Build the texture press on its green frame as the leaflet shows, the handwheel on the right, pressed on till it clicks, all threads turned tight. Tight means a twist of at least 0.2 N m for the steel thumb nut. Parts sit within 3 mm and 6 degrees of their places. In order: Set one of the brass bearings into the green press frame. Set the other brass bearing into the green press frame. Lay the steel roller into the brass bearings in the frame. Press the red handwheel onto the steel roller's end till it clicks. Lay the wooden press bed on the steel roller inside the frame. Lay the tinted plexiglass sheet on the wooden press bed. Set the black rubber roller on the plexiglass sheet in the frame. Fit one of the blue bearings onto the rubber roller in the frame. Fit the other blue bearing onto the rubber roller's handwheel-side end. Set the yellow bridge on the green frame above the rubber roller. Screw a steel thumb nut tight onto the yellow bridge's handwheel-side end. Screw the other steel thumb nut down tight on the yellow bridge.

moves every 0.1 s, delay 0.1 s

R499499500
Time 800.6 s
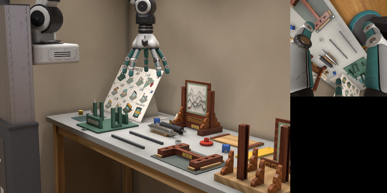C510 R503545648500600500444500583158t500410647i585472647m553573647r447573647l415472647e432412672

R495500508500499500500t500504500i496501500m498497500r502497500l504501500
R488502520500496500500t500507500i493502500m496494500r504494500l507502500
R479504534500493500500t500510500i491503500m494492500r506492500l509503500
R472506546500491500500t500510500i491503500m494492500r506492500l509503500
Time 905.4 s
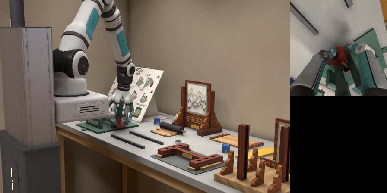C510 R472612722487599505440489579107t500479653i532490649m548566646r452566647l465489650e456468663

R491501511t500517491
R489501513t500522489
R489501513t500530485
R489501514t500531485
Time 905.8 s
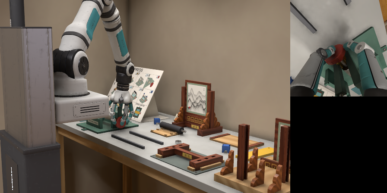C510 R471611723488599503440490579111t500473654i532486649m548566646r452566647l465484650e455468664

Rt500531484
R490502513
hold
hold
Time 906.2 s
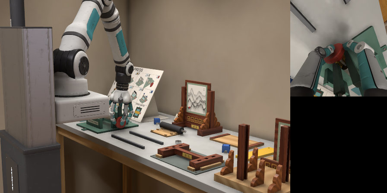C510 R470611724488599503439490579113t500470653i532485649m548566646r452566647l465483650e455468665

R494502507
R497502504
R498502501
R499501501
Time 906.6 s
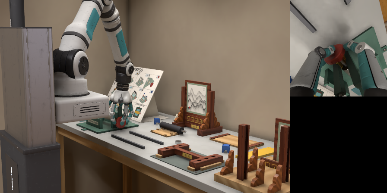C510 R471612723488599504439490579110t500474652i532489649m548566646r452566647l465487650e455468664

R498501502
hold
hold
hold
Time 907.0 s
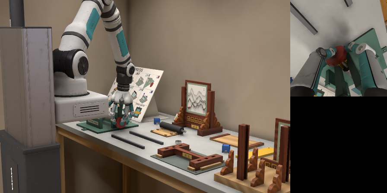C510 R471612722487599504439489579108t500478651i532492648m548566646r452566647l465489649e456468664

Rt500491498
hold
Rt500491498
R498500501t500491497i489505496l512506496
Rt500487498i489507496l512508496
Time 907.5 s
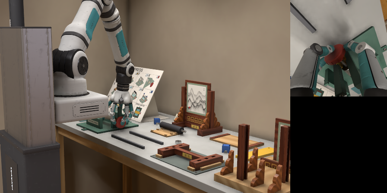C510 R471612723487599505440488579114t500469649i532488649m548566646r452566647l466485649e456468664

Rt500482500
Rt500482501
hold
hold
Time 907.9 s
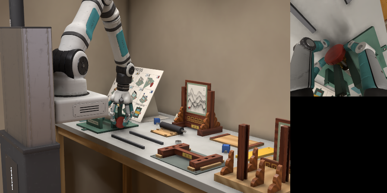C510 R471612723487599505440488579128t500448648i532489648m548566646r452566647l466486649e456468664

hold
hold
hold
R503500495
R506500491
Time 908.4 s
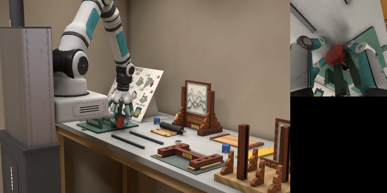C510 R471612723487599505440488579130t500445648i532489648m548566646r452566647l466487649e456468664

R505500492
hold
hold
hold
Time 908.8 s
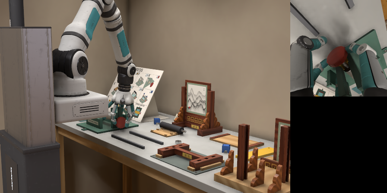C510 R472612721487599506440487579130t500445648i533495648m548566646r452566647l466493649e457467662

Rt500480498i511496501m498497500r503497500l487496501
Rt500479498i516495503l484495502
Rt500483498i516495503l484495502
Rt500492499i516493501r500499500l484493501
R500499499t500496500i515491500l484492500
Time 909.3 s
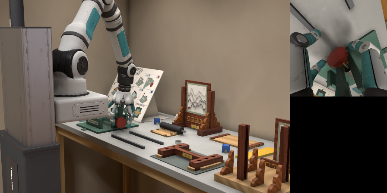C510 R473612721487599506440487579138t500425647i546491651m546563646r455563647l453489651e457467662

Ri515491500l484492499
Ri515492499l484493498
Ri516493497l484494497
Ri516494496l484494496
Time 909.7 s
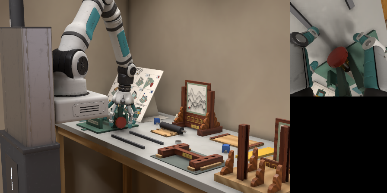C510 R473612721487599506440487579141t500421647i563481651m546563646r454563647l434480650e457467662

Rt500501500i516494496l484494495
Ri516494495l484494494
Ri516494494l485495493
R500497499i515495492l485495492
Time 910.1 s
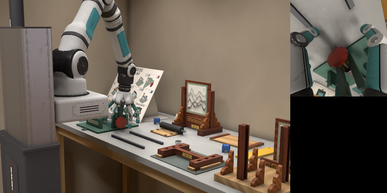C510 R473612721487599506440487579140t500422647i585472645m546563646r454563647l412471644e457467662

R500486499i515495491l485495491
R500474498i515495491l486495491
R499464498i512496492l489496492
R500460499i509497493l492497494
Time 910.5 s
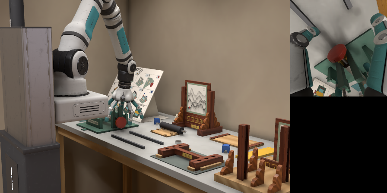C510 R473607721487599506440487579140t500422647i602467637m546563646r454563647l396466635e456464659

R500458499i506498495
R503460497499501500500
R519474488499506500500
R537490478498513500500
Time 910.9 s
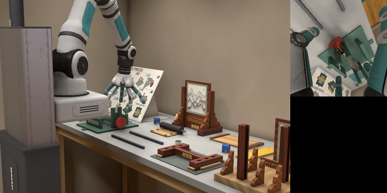C510 R473589720487599506440488579140t500422647i610464630m546563646r454563647l389464629e451457649

R547499471497517500500
R550500469497518499500
R550499469497518499500
R550499469497518499500
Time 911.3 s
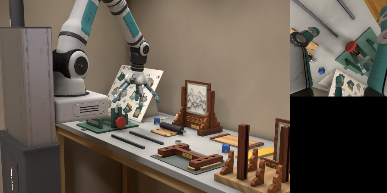C510 R494587708489599505463491592140t500422647i611464630m546563646r454563647l389463629e458456643

R551499469497518498500
R551499469497518498500
R550499469498518498500
R550500469498518498500
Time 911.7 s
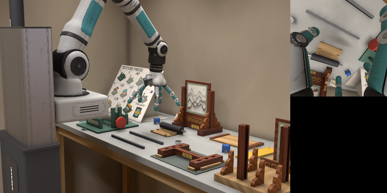C510 R516587695491600504489495599140t500422647i611464630m546563646r454563647l389463629e467458639

R550500470498518499500
R551501471497518499500
R553502474498518498500
R554504477498518498500
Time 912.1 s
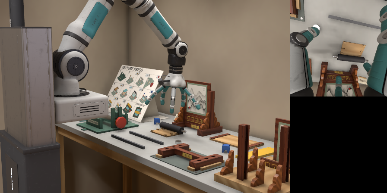C510 R535587684493600503512498599140t500422647i611464630m546563646r454563647l389463629e474461637

R555506481498519498500
R555508485498519498500
R556510489498519498500
R556512492499518498500
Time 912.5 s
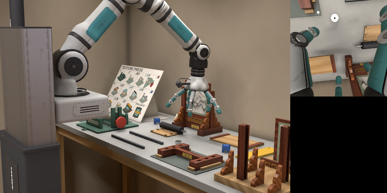C510 R559590675495600502540500592140t500422647i611464630m546563646r454563647l389463629e487469637

R556514496499518498500
R556514499499518497500
R555514500499518497500
R551514500499517498500
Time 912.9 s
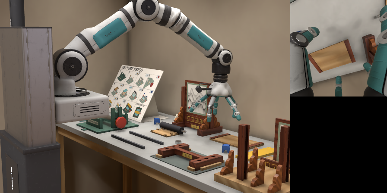C510 R584596673497600501563501578140t500422647i611464630m546563646r454563647l389463629e502486638

R540511499500513498500
R527507500500509498500
R513502500
R504500500
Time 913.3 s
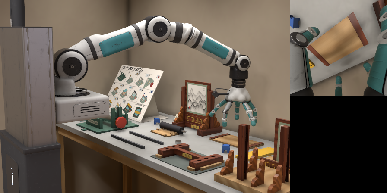C510 R602601673499600500577501563140t500422647i611464630m546563646r454563647l389463629e512504639

hold
hold
hold
hold
R498499500
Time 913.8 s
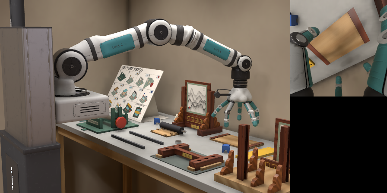C510 R603602673500600500578500563140t500422647i611464630m546563646r454563647l389463629e512506639

hold
hold
hold
Rt500498500m499498500r501498500
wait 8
R499513499
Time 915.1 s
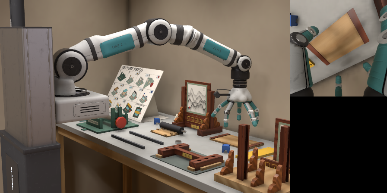C510 R603602673500600500578500563139t500420647i611464630m545561646r455561647l389463629e512506639

R499527499
R499535498
R499533498
R499526499
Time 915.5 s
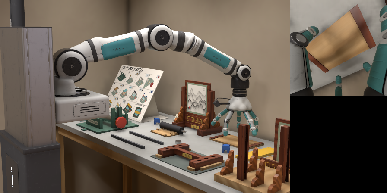C510 R603613673500600500578500563139t500420647i611464630m545561646r455561647l389463629e514511640

R499516499
R499507499
R499502499
hold
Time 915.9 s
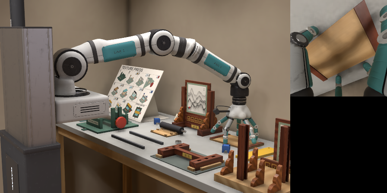C510 R603620673500600500578500563139t500420647i611464630m545561646r455561647l389463629e515516640

hold
Rt500509500m494492500r506493500
Rt500523503m490487502r510487502
Rt500522502m490487501r510487501
Rt500524500m490487500r510486500
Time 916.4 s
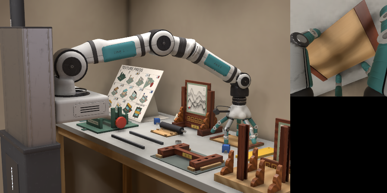C510 R603620673500600500578500563123t500429648i611464630m540555647r460555647l389463629e515516640

Rt500526499m491486500r509486500
Rt500526498
Rt500529497
Rt500530496m493486499r507486499
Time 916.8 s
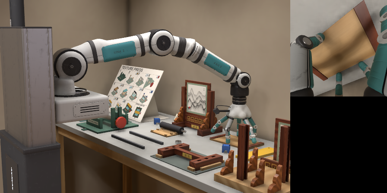C510 R603619673500600500578500563112t500437650i611464630m536553648r464553648l389463629e515516640

Rt500530496
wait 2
R499497500
R499492500
R500483500
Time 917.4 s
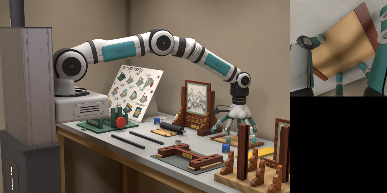C510 R603619673500600500578500563113t500440650i611464630m536555648r464555648l389463629e515516640

R499477499
R499476499
R499480499
R500487499
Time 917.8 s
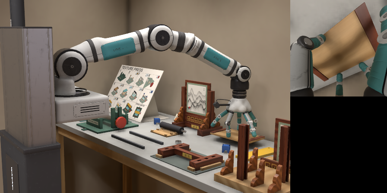C510 R603611673500600500578500563113t500440650i611464630m536556647r464555648l389463629e514510640

R499494499
hold
hold
R490488498500497500500
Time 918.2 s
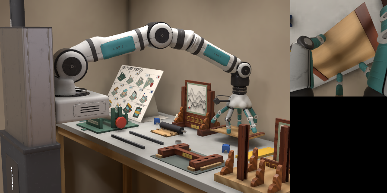C510 R603608673500600500578500563113t500440650i611464630m536556647r464555648l389463629e513509639

R480476496500493500500
R472466495500491500500
R468463494500489500500
R465461495500488500500
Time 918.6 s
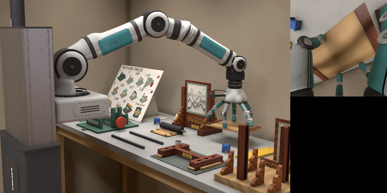C510 R596600671500600500572500569113t500440650i611464630m536556647r464556648l389463629e508496638

R464462497500488500500
R462465499500488501500
R459468502500487501500
R457473505500487501500
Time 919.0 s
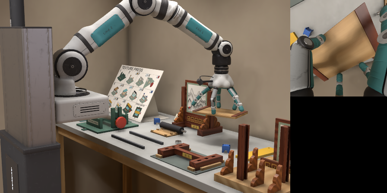C510 R580585670501600500559499581113t500440650i611464630m536556647r464556648l389463629e495476635

R455477509500487501500
R454483512500487501500
R453487516500487500500
R453492518499488500500
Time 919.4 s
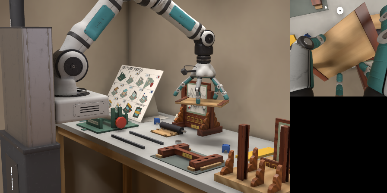C510 R561575674501600501542499591113t500440650i611464630m536556647r464556648l389463629e481464634

R453495519499488501500
R454498520500489501500
R454498521501489501500
R454498521500488500500
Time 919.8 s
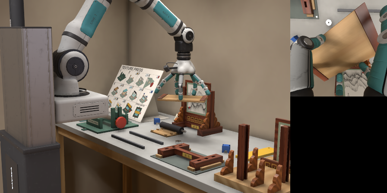C510 R541573683501600500525500597113t500440650i611464630m536556647r464556648l389463629e469457634

R454499521500488500500
R454499520500489501500
R455499520500489501500
R455498520500488501500
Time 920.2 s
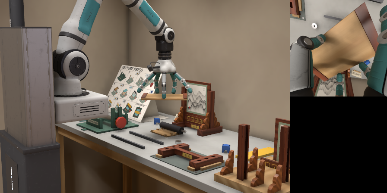C510 R522573693501600500508500600113t500440650i611464630m536556647r464556648l389463629e460454635

R454499520501488501500
R454499521501489500500
R454499521500489500500
R455499521500488501500
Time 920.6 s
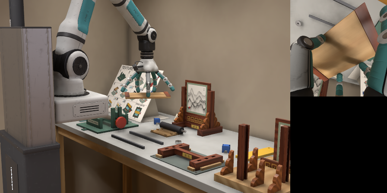C510 R502573703501600500491500600113t500440650i611464630m536556647r464556648l389463629e452452635

R456499522500488501500
R456501523501488501500
R457503526501488500500
R460505529500488500500
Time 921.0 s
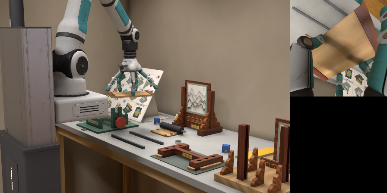C510 R483574713501600500473501596113t500440650i611464630m536556647r464556648l389463629e447452638

R462506531500488501500
R465509533500488501500
R467510535501488501500
R470512536501488500500
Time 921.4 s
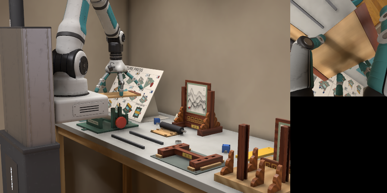C510 R466577727501600499456501590113t500440650i611464630m536556647r464556648l389463629e444455647

R474513536501489500500
R479512531500491501500
R485508523500493501500
R493503512501496500500
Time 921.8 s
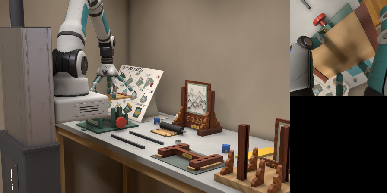C510 R455583743500600499442501582113t500440650i611464630m536556647r464556648l389463629e442462660

R498500503
hold
hold
hold
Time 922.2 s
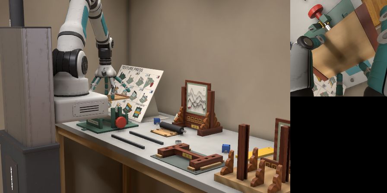C510 R453584746500600500439500579113t500440650i611464630m536556647r464556648l389463629e441464663

hold
R501498498
R501498497
hold
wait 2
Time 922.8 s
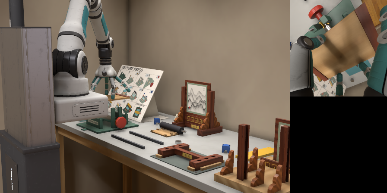C510 R454584746500600500439500579113t500440650i611464630m536556647r464556648l389463629e441464662

R500510498
R501523498500500501500
R501531498
R500532499
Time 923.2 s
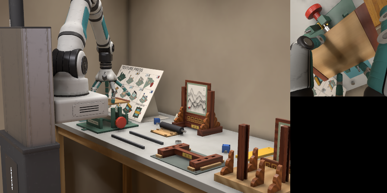C510 R454591746500600499439500579113t500440650i611464630m536556647r464556648l389463629e442466665

R499528499
R499521499
R500514498
R500509498
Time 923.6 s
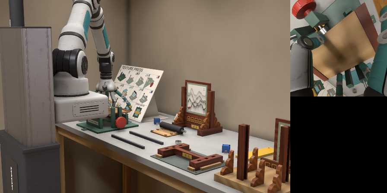C510 R454603746500600500439500579113t500440650i611464630m536556647r464556648l389463629e443471671

R500503499
R500500499
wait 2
Rt500477497m504506500r496506500
Rt500474495m506508499r494508499
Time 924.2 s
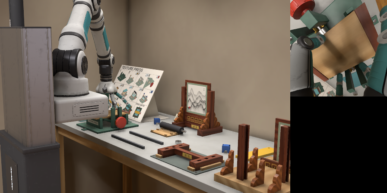C510 R454605746500600499439500579113t500440650i611464630m536556647r464556648l389463629e443472672

Rt500474495m507510499r493510499
Rt500478493m503503499r497503499
Rt500500499m500497500r500497500
Rt500511502m500495500r501495500
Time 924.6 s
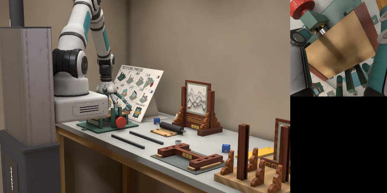C510 R454605746500600500439500579145t500409643i611464630m542563647r458563647l389463629e443472672

Rt500515503r500496500
Rt500510502
Rm500499500
hold
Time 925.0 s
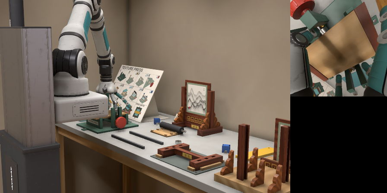C510 R454605746500600500439500579130t500425647i611464630m542559647r458558647l389463629e443472672

Rt500501500
hold
R500497499
R500486499
R500472499
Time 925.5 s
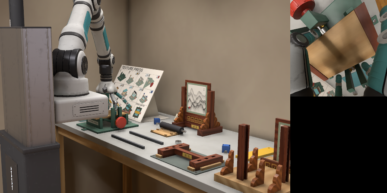C510 R454603746500600500439500579129t500426647i611464630m542558647r458558647l389463629e443471671

R499461500
R495457504
R485462520
R475471536
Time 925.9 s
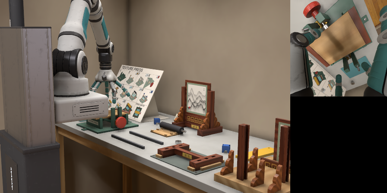C510 R452588748500600500439500579129t500426647i611464630m542558647r458558647l389463629e442466665

R468482546
R466489549
R466494549
R466498548501499500500
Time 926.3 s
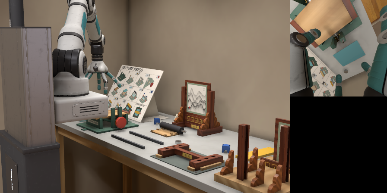C510 R439581768500600499439501579129t500426647i611464630m542558647r458558647l389463629e437473674

R468507546
R470515542501500500500
R477530533
R483543524
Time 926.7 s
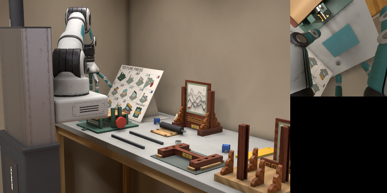C510 R426586788500600499439501579129t500426647i611464630m542558647r458558647l389463629e431493688

R491542513
R496532504
R500517500
hold
